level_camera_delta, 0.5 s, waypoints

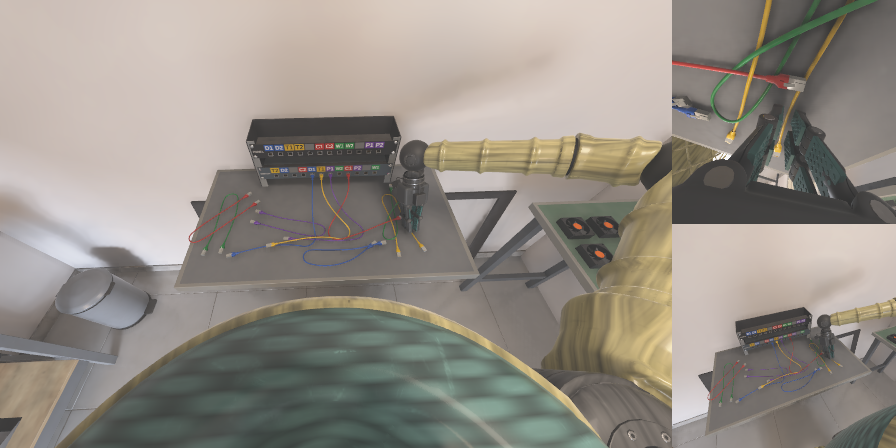R 250 645 470, 11 92 -37, 96 0 28, 14. Base. Head -3 54. Camera 674, 0 81 59, 100 0 0

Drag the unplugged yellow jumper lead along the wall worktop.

R500504501500498500500 B500500500
